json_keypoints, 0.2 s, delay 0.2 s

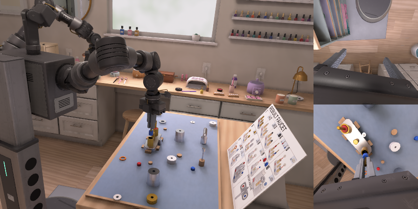R 139 -597 132, 0 -1 -100, -19 -98 1, 7. L 457 -20 219, 0 0 -100, 0 100 0, 110. Base. Camera -749 -1034 619, 84 40 -36, 45 -89 6
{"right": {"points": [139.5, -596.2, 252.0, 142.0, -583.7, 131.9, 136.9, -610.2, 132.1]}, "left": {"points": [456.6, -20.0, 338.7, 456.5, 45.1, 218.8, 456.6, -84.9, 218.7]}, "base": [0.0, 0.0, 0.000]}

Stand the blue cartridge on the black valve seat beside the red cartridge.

{"right": {"points": [139.7, -595.4, 250.1, 141.9, -585.6, 130.1, 138.0, -605.5, 130.1]}, "left": {"points": [456.5, -20.6, 338.9, 456.4, 44.5, 218.9, 456.4, -85.5, 218.9]}, "base": [0.0, 0.1, 0.000]}
